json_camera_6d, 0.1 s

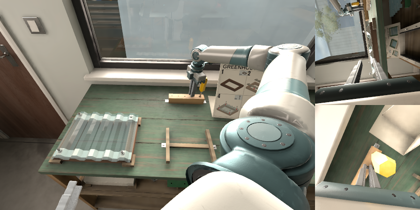R 211 -68 900, 0 72 70, 30 66 -69, 11. L -296 295 523, 4 -70 71, 0 71 70, 40. Base. Head -45 44. Camera 644, 0 -72 -70
{"right": {"position": [0.211, -0.068, 0.900], "rotation": [0.953, -0.211, 0.217, 0.303, 0.662, -0.685], "gripper": 0.011}, "left": {"position": [-0.296, 0.295, 0.523], "rotation": [0.999, 0.031, -0.032, 0.000, 0.714, 0.700], "gripper": 0.040}, "base": [0.000, 0.000, 0.000], "head": [-0.786, 0.768]}

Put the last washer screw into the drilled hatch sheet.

{"right": {"position": [0.211, -0.080, 0.889], "rotation": [0.953, -0.211, 0.217, 0.303, 0.664, -0.684], "gripper": 0.000}, "left": {"position": [-0.296, 0.295, 0.523], "rotation": [0.999, 0.030, -0.032, 0.001, 0.714, 0.700], "gripper": 0.040}, "base": [0.000, 0.000, 0.000], "head": [-0.786, 0.767]}
